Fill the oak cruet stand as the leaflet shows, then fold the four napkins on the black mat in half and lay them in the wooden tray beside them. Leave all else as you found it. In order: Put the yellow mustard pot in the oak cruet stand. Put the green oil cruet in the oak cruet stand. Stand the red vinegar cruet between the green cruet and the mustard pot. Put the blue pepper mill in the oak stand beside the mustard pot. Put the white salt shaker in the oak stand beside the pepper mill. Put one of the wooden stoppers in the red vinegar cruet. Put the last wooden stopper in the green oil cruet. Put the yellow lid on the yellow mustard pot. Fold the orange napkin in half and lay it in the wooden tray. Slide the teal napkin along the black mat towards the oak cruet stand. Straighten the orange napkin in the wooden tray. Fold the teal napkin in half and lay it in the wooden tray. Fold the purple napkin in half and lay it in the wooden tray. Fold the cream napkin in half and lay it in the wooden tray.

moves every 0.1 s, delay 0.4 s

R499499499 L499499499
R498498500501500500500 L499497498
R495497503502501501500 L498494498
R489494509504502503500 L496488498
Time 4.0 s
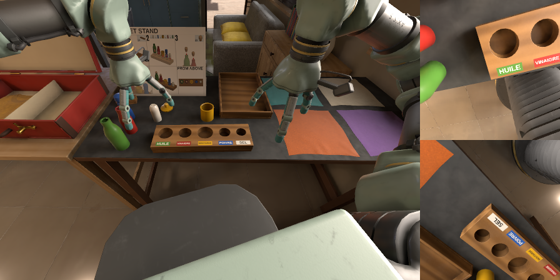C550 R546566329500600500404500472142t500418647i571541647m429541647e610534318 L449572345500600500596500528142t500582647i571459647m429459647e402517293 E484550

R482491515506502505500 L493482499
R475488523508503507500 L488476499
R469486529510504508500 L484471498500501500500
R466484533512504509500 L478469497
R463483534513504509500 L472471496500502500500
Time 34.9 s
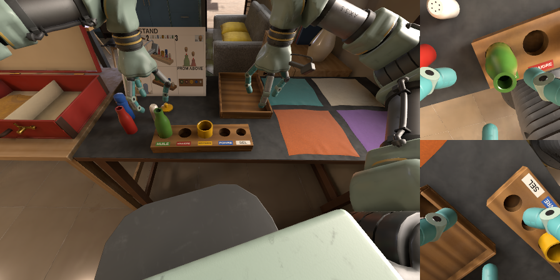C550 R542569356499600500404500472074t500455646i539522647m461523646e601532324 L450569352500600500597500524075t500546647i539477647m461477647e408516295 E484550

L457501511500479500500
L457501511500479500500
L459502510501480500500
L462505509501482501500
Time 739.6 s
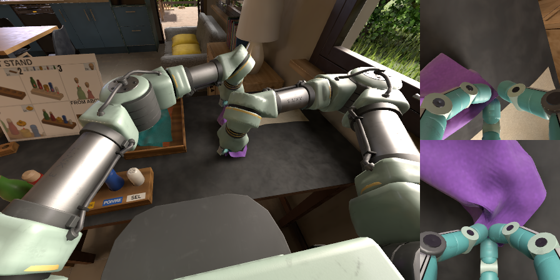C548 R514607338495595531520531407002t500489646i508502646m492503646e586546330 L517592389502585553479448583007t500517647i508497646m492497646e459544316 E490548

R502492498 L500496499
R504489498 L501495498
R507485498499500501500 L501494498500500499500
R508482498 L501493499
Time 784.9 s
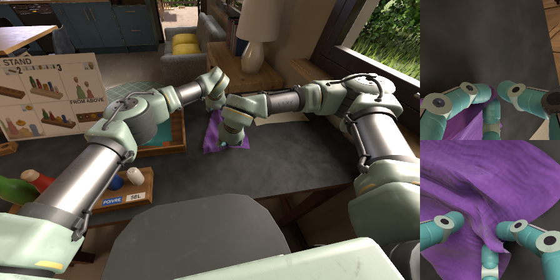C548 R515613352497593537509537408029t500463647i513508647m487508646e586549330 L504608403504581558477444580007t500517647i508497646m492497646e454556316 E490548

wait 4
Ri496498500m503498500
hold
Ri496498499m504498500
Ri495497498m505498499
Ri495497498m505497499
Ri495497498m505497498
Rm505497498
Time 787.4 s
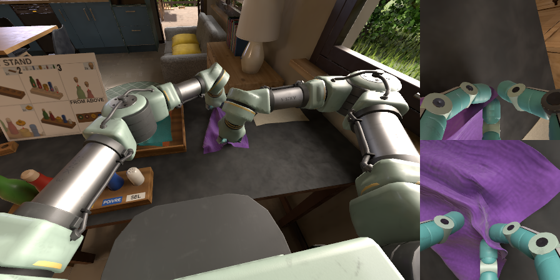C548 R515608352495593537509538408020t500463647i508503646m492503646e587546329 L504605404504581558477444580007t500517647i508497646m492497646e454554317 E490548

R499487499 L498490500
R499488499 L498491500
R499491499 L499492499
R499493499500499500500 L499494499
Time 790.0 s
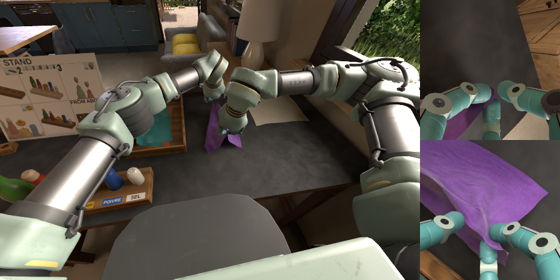C548 R514597352493593536510536407020t500463647i508503646m492503646e587539329 L502595404504581558476444580007t500517647i508497646m492497646e453549317 E490548

R494481498 L494482500
R493481499500498500500 L492482500
R491482499 L492482500
R491482500499499500500 L490483500
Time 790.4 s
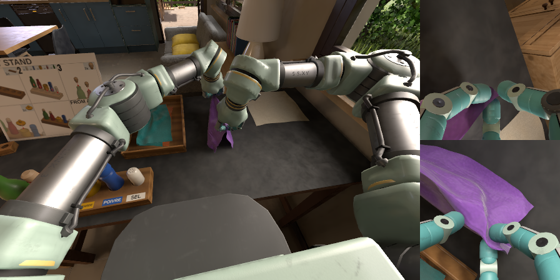C548 R512591351491593535511536407020t500463647i508503646m492503646e587536328 L501590405504581558477444580007t500517647i508497646m492497646e452546317 E490548

R490483500499499501500 L490484500
R490483500 L489484500501500500500
R489483500500499501500 L489483500
R489483500 L489484500
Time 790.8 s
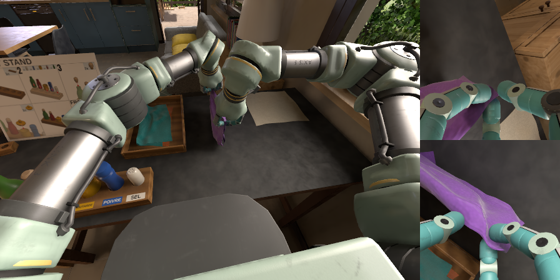C548 R510585351491593535512536407020t500463647i508503646m492503646e585532328 L499584405504581558477444580007t500517647i508497646m492497646e451542317 E490548

R489483500499499500500 L489484500
R489483500499499501500 L489484500
R489483500 L489484500
R490484500500499501500 L490485500501500500500
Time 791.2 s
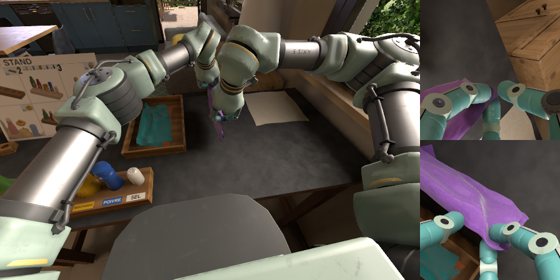C548 R507580352489594534513535407020t500463647i508503646m492503646e582529329 L495579406504581558477444579007t500517647i508497646m492497646e449540316 E490548

R491486500500499500500 L491486500
R492489499500499500500 L493489500
R494492499 L495492499
L496495499
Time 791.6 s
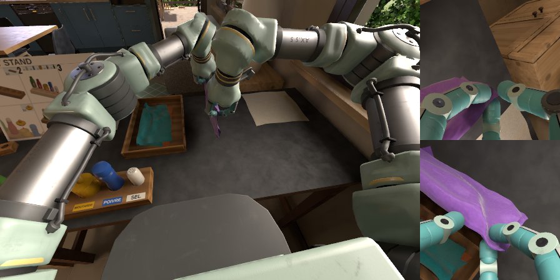C548 R504575352488594533513534407020t500463647i508503646m492503646e580526329 L492575407504581559476444579007t500517647i508497646m492497646e447537316 E490548

hold
hold
hold
hold
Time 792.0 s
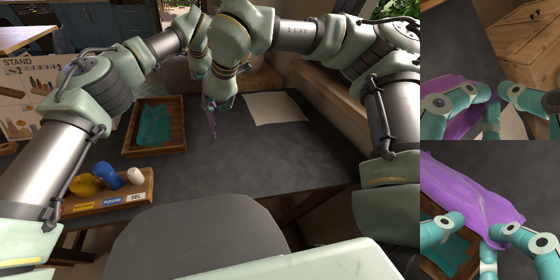C548 R501572352488594532514534407020t500463647i508503646m492503646e578525329 L490572407504581559477443579007t500517647i508497646m492497646e447536316 E490548

hold
hold
hold
hold
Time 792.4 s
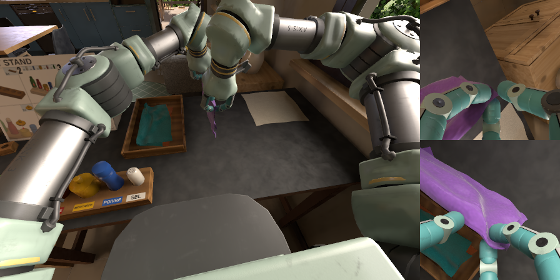C548 R501572352488594533514534407020t500463647i508503646m492503646e578525329 L490572407504581559477443579007t500517647i508497646m492497646e446535316 E490548

hold
hold
hold
hold
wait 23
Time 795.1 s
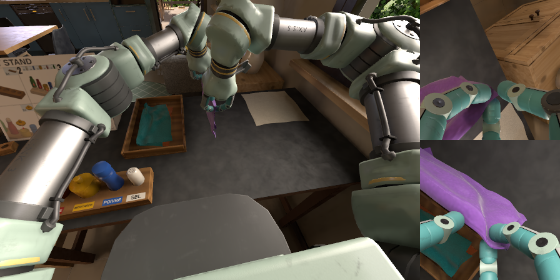C548 R501572352488594533514534407020t500463647i508503646m492503646e578525329 L490572407504581559477443579007t500517647i508497646m492497646e446535316 E490548

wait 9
R499500499 L499500497
R500502498 L500502497
R500506498 L500506497
R500509497 L500510497
R500512496499500500500 L500513496499500501500
R500515496 L500515496
R501516496 L500517495
R501517496 L501518495
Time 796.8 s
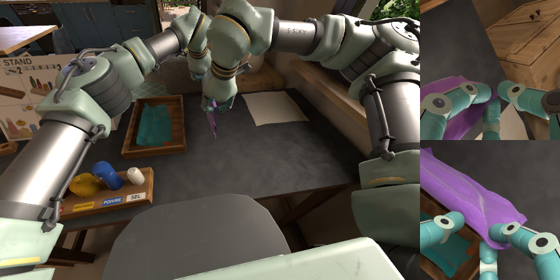C548 R502574352488594533514534407020t500463647i508503646m492503646e578526329 L490574407504581559477443579007t500517647i508497646m492497646e446537316 E490548

R502516495499500500500 L501517495499500500500
R502515495 L503515494
R505512494 L506513493499500500500
R508510492 L508511492
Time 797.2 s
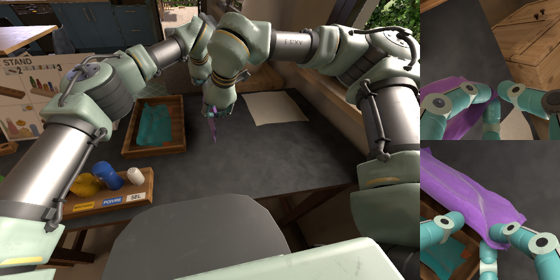C548 R502579351488594532514533407020t500463647i508503646m492503646e579529330 L491579406503581558477444579007t500517647i508497646m492497646e445540316 E490548

R511508491 L510509491499500500500
R512507491499500499500 L512507490
R513506490 L513506489499500500500
R513505490 L513506489
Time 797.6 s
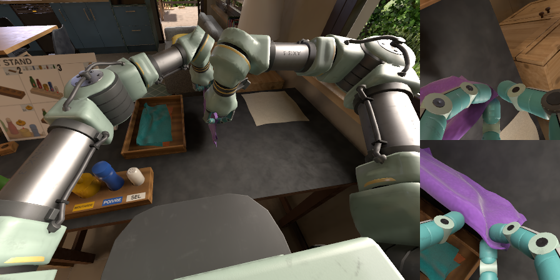C548 R504584350488594531514532406020t500463647i508503646m492503646e580532330 L492584405503582557477445580007t500517647i508497646m492497646e445542317 E490548

R514504489499500500500 L513505489499500500500
R514503489499500500500 L514504489
R515501489498500499500 L516502488499500500500
R516500489 L516500487
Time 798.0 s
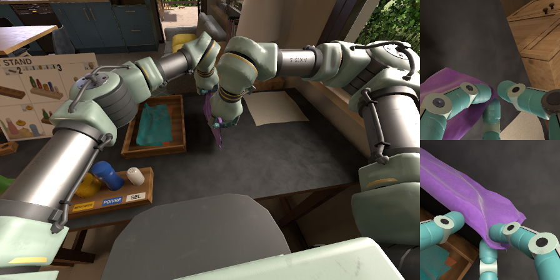C548 R508587347488595530515531406020t500463647i508503646m492503646e584534329 L497587402503582557477445581007t500517647i508497646m492497646e447543317 E490548

R517499488 L516499487499500500500
R517499488499499499500 L516498487
R516499487498499499500 L517499487499501499500
R516499488 L517499487499501499500
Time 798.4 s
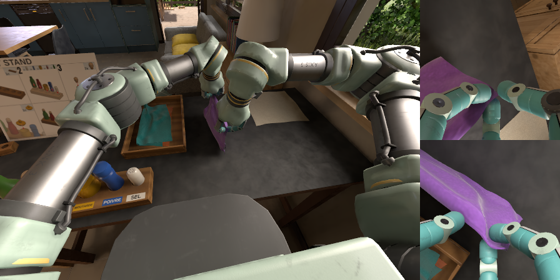C548 R513588344489595528515530406020t500463647i508503646m492503646e589535327 L502588399503583556477446581007t500517647i508497646m492497646e449543317 E490548

R516499488498500499500 L516499488
R517499488 L516499488499500500500
R515499488499500499500 L515498488499500500500
R514499490499500499500 L514498489
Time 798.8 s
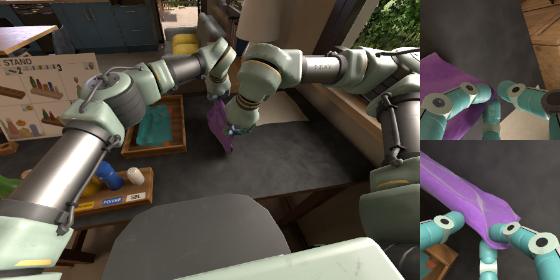C548 R518588340489596527516528405020t500463647i508503646m492503646e594535325 L507589395503584555478447582007t500517647i508497646m492497646e452543317 E490548

R510499492 L510498491499500500500
R507499494499500499500 L506499494
L503499496
hold
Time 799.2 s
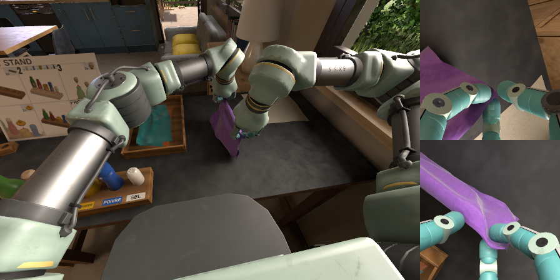C548 R524588337490596526516527405020t500463647i508503646m492503646e599535322 L513589392503584554478448582007t500517647i508497646m492497646e455542316 E490548

hold
hold
hold
hold
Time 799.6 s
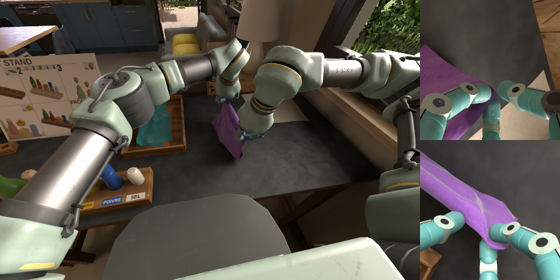C548 R526588336491596525516526405020t500463647i508503646m492503646e600535321 L514589391503585553478449583007t500517647i508497646m492497646e456542316 E490548

hold
hold
R499497499 L499497498
R499495499 L499495499
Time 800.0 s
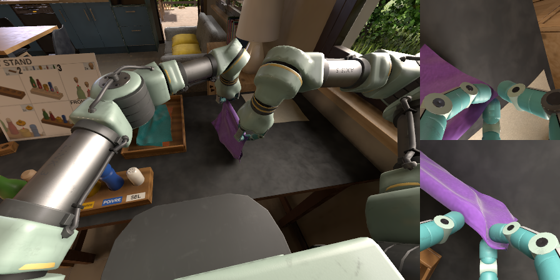C548 R526588336491596525516526405020t500463647i508503646m492503646e601535321 L515589390503585553478449583007t500517647i508497646m492497646e456542316 E490548

R499492499 L498492499
R498489499 L498489499
R497485500 L497485499
R497482500 L497482499
R496480500 L497479500
R496480500 L497478500
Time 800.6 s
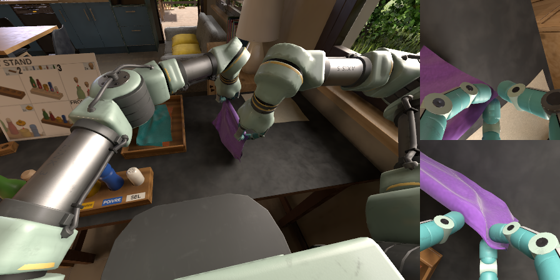C548 R526587336491596525516526405020t500463647i508503646m492503646e600534321 L514587391503585553478449583007t500517647i508497646m492497646e456541316 E490548

R495480500 L496479500
R494481501 L494480501
R491483503 L490482503
R488485504501500501500 L487485504
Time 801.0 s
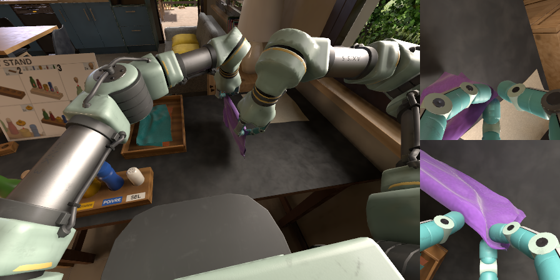C548 R525581336491596525516526405020t500463647i508503646m492503646e599531321 L514581391503585553478449583007t500517647i508497646m492497646e457538316 E490548

R484489506 L483488506501500500500
R481491508501500501500 L481490507
R478493509501500501500 L479491508502500500500
R477493509502500502500 L478492508
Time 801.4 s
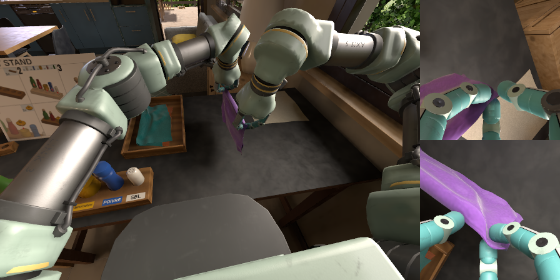C548 R522576337491596525516526405020t500463647i508503646m492503646e597528321 L511576392503585553478449583007t500517647i508497646m492497646e456534315 E490548

R477493509 L477493508
R477494508502500502500 L477493508501500500500
R477494509 L478493509
R477494509502500501500 L478494509502499500500
